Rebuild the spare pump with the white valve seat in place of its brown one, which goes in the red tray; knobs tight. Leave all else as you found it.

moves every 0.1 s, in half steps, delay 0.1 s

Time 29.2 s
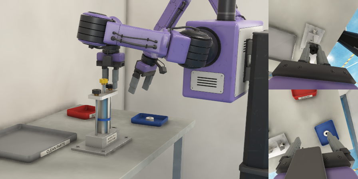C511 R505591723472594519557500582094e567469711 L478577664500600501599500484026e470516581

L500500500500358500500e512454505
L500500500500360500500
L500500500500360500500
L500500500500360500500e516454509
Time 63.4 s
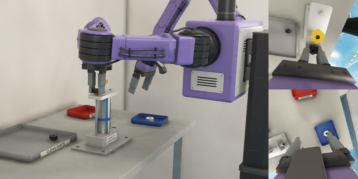C511 R505591723472594519557500582094e567469711 L467578641500600500591500459026e473527557

L500500500500366500500e501476501
L500500500500358500500
L500500500500354500500
L500500500500354500500e503474500
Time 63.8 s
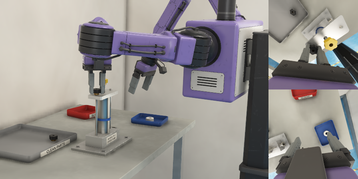C511 R505591723472594519557500582094e567469711 L467577641500600500593500537026e474523557

L500500500500354500500
L500500500501354501500
L500500500501354501500e506470500
L500500500500354500500
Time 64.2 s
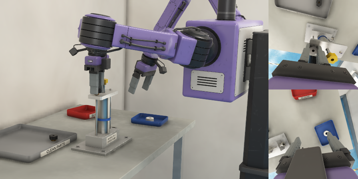C511 R505591723472594519557500582094e567469711 L467577641500600500540500592026e474518558

L500500500501354501500e506474503
L500500500501354501500
L500500500501354501500
L500500500501354501500e507468504
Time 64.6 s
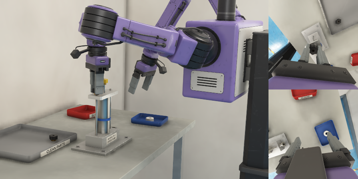C511 R505591723472594519557500582094e567469711 L467577641500600500443501582026e475512558

L500500500500354500500
L500500500500354500500e509470505
L500500500500354500500
L500500500500354500500e512466508
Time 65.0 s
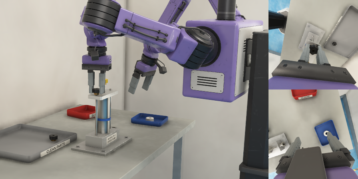C511 R505591723472594519557500582094e566469711 L467577641501600500402501518026e477506559

L500500500500354500500
L500500500500354500500e513460512
L500500500500354500500
L500500500500354500500e518456516
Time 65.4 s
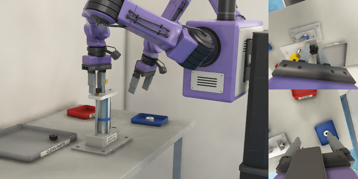C511 R505591723472594519557500582094e567469711 L467577641500600500433500426026e479499561

L501500499500354500500
L501500499500354500500e524454521
L501500499500356500500
L501500499500356500500e529450531
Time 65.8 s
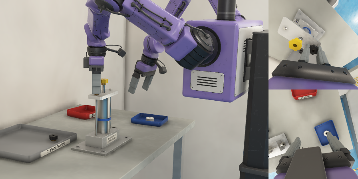C511 R505591723472594519557500582094e567469711 L467577641500600500516500401026e483491565

L500500500500354500500e533448535
L503500500500362500500
L500500500500404500500
L500500500500452500510
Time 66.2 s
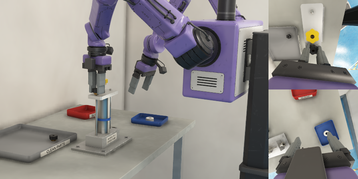C511 R505591723472594519557500582094e567469711 L467577641500600500585500448026e488482571

hold
L500500500
hold
hold
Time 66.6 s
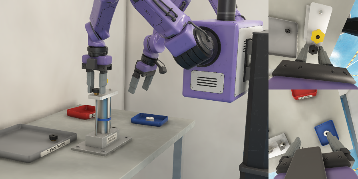C511 R505591723472594519557500582094e567469711 L467577641500600500591500459036e491479573

hold
L501500501500550500500
L501500501500600500500
L500500500500636500500e465548464
L499500499500644500500e464556462
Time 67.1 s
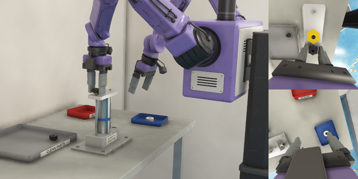C511 R505591723472594519557500582094e567469711 L467577641500600500577500437036e489481571

L499500499500644500500
L500500500500644500500e470554470
L501500501499644501500
L500500500499646501500e475552477
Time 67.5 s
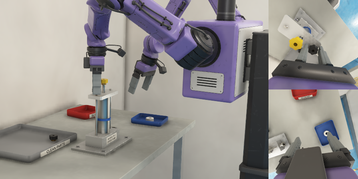C511 R505591723472594519557500582094e567469711 L467577641500600500500500400036e483490565

L500500500500646500500
L500500500500646500500e481548483
L499500499500646500500
L500500500500644500500e487542488
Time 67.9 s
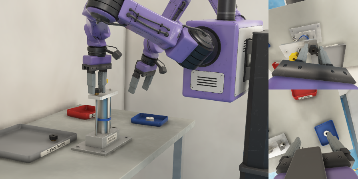C511 R505591723472594519557500582094e567469711 L467577641500600500422500438036e479499561

L500500500499644501500
L500500500499646501500e488540492
L500500500499646501500
L501500499500646500500
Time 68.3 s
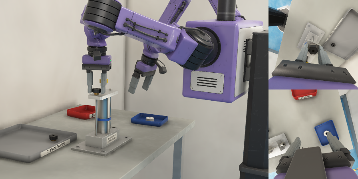C511 R505591723472594519557500582094e567469711 L467577641500600500403500522036e477506559

L500500500500646500500e491536495
L500500500500646500500
L500500500500644500500
L500500500500644500500e494530495
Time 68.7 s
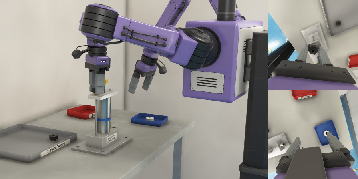C511 R505591723472594519557500582094e567469711 L467577641500600500447500585036e475512558

L500500500499646501500
L500500500500646500500e494534497
L500500500500646500500
L500500500500646500500
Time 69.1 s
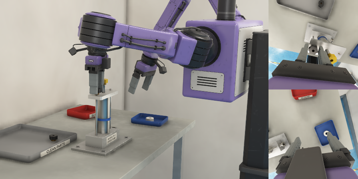C511 R505591723472594519557500582094e567469711 L467577641500600500544500590036e474517558

L501500501500646500500e496532499
L501500501500646500500
L500500500500646500500
L500500500500636500500e498528496
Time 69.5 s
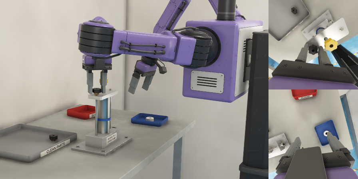C511 R505591723472594519557500582094e567469711 L467577641500600500598500522036e474523557

L500500500500596500500
L500500500500548500464
L500500500
hold
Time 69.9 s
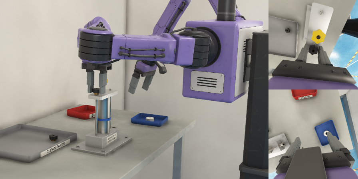C511 R505591723472594519557500582094e567469711 L467577641500600500592500461035e473527557

hold
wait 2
L500500500500452500500
L500500500500404500500
L500500500500370500500e501476501
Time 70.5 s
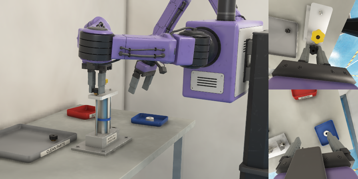C511 R505591723472594519557500582094e567469711 L467577641500600500594500465026e473526557

L500500500500362500500
L500500500500360500500
L500500500500360500500e503476500
L500500500500358500500
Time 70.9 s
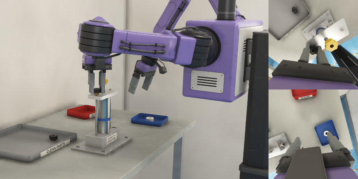C511 R505591723472594519557500582094e566469711 L467577641500600500590500544026e474521557

L500500500500358500500
L500500500500360500500e504472501
L500500500500360500500
L500500500500360500500
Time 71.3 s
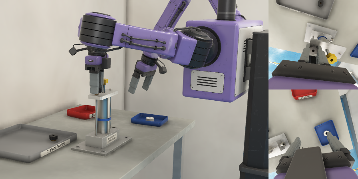C511 R505591723472594519557500582094e567469711 L467577641500600500524500597026e474516558

L500500500500358500500e506472503
L500500500500358500500
L500500500500360500500
L500500500500360500500e509468505
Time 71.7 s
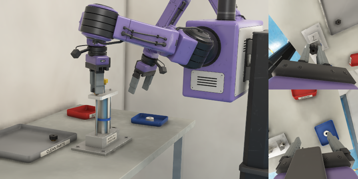C511 R505591723472594519557500582094e567469711 L467577641500600500442500581026e475511558

L500500500500360500500
L500500500500360500500e509470508
L500500500500360500500
L500500500500360500500e512464508
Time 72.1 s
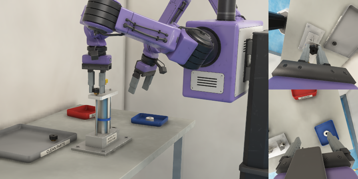C511 R505591723472594519557500582094e567469711 L467577641500600500402500519026e477505560

R500500500 L500500500500358500500
L500500500500358500500e515462511
L500500500500360500500
L500500500500360500500e518458516
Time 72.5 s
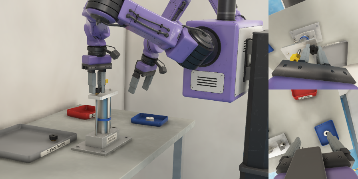C511 R505591723472594519557500582094e567469711 L467577641500600500429500429026e480498562

L500500500500360500500
L500500500500360500500e525452523
L500498500500360500500e528452525
L500498500500360500500
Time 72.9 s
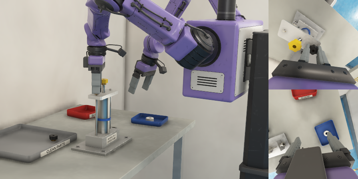C511 R505591723472594519557500582094e567469711 L467577641500600500497500400026e483490565

L500496500500360500500e534448534
L501496499500358500500
L503494500500366500500e557432559
L501494499500408500500
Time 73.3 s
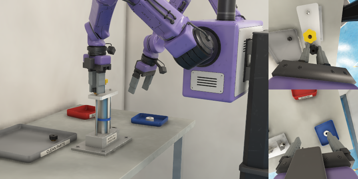C511 R505591723472594519557500582094e567469711 L467577641500600500581500441026e489480571

L500494500500454500500
hold
hold
hold
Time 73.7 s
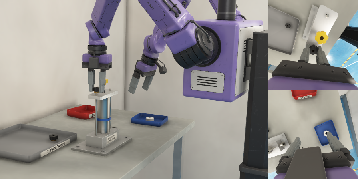C511 R505591723472594519557500582094e567469711 L467576641500600500598500478026e495474577

hold
hold
L500474500499502501500e523482507
L487454499500504500500e530478505
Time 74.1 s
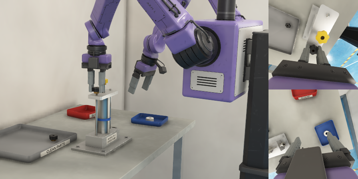C511 R505591723472594519557500582094e567469711 L467576641500600500598500478026e495474577

L445458502500506500500e505496507
L401486505500508500500e464528513
L376532507500510500500e436556526
L371572505500510500500e425572535
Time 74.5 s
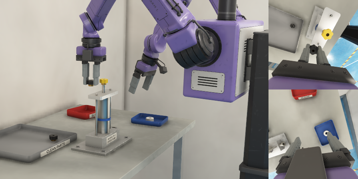C511 R505590723471594519557500582094e567469711 L459570641500600500597500475026e496473579

L381598504500510500500e426582541
L391608504500510503500e430590542
L397612504500512503500e436600542
L398614505500512503500e443610543
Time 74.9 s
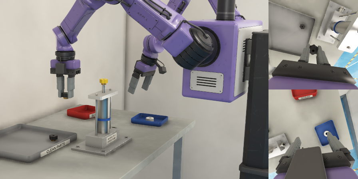C511 R505591723472594519557500582094e567469711 L438584642501600500595499469026e483487585

L408622504501510501500e451614542
L424630504503510503500e461616540
L452628503502510504500e474604535
L479614503500508503500e484588526
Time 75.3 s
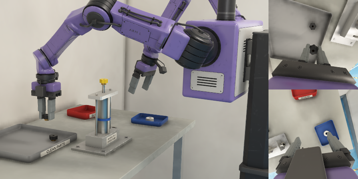C511 R505591723472594519557500582094e567469711 L421605643501600500593499463026e473507593

L496588502500506503500
L501564501
L501544501
L500532500
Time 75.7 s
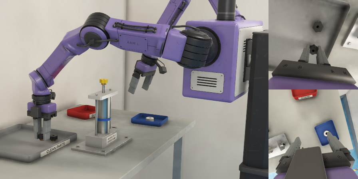C511 R505591723472594519557500582094e567469711 L418621643500600500591500459026e471520597

L500520500
L501510499500500500516
hold
L500502500
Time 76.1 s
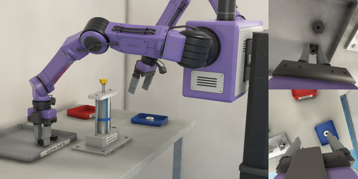C511 R505591723472594519557500582094e567469711 L418627643500600500591500459038e471523598

hold
hold
hold
L504474498504500498500
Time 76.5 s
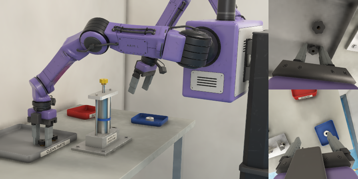C511 R505591723472594519557500582094e567469711 L418627643500600500591500459042e471524598

L511452497512500495500
L536438484537500482500
L565438472565500470524
L584436463586500459500e508514287
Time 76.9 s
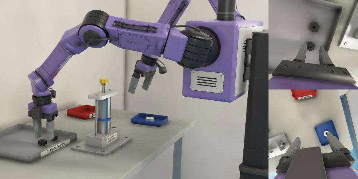C511 R505591723472594519557500582094e567469711 L421621642503600508591500459042e470518592

L590430460595502457500e528550286
L591428458597502455500e549572308
L596432459597500455500e557580344
L609454469593500457500e556580387
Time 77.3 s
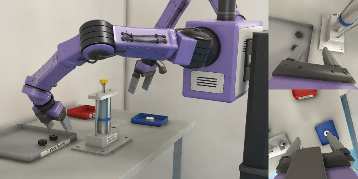C511 R505591723472594519557500582094e567469711 L436609636526578557591500459066e474523556

L619476481586500461500
L615500501569500468500
L600512520551500476500
L577518543532500486500
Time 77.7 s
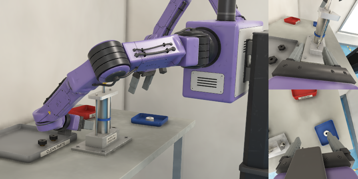C511 R505591723472594519557500582094e567469711 L458604633539528588591500459066e483535539

L557520562
L545516573505500497500
L539516576
L533514565
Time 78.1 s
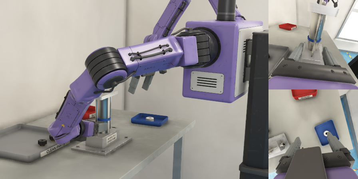C511 R505591723472594519557500582094e567469711 L468607644541517590591500459066e481540543

L526510555
L521508543
L516506533
L511504521
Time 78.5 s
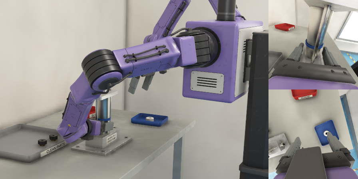C511 R505591723472594519557500582094e567469711 L472609652541517590591500459066e478542549

L505502510500500500460
L500500503500500500460
L500500500500500500460
L500500500500500500490
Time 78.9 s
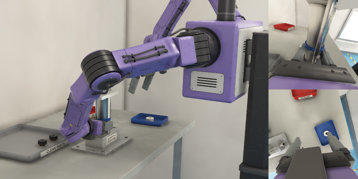C511 R505591723472594519557500582094e567469711 L474609655541517590591500459050e477543550

L500500500500500500490
L500500500500500500490
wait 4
Re501500511
Re509508541 Le505504494
Re519518568
Re527530589
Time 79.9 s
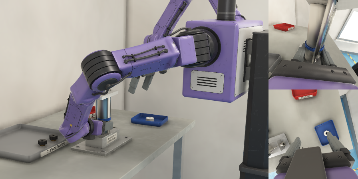C511 R505591723472594519557500582094e568469713 L474609655541517590591500459050e477543551

Re532540599
R500500500e534552603
Re535562602
Re535572596
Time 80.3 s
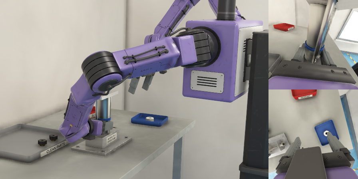C511 R505591723472594519557500582094e573476730 L474609655541517590591500459050e478543550

Re533580589
Re533586580
Re531590571
Re527594562
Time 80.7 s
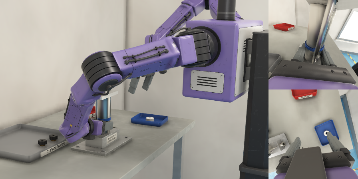C511 R505591723472594519557500582094e579489747 L474609655541517590591500459050e478543550

Re525592552
Re521592543
Re520588534
R498506487501502501460e503568521 L500494500
